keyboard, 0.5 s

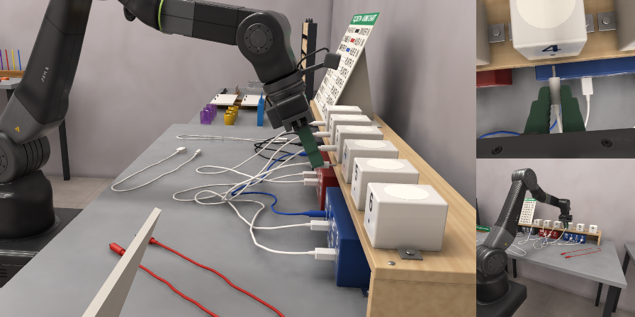R 137 224 762, 43 90 -4, -10 0 -100, 11. Base. Camera 362, 0 28 96, 100 -1 0

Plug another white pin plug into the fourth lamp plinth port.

> d11 s1 q1 x3
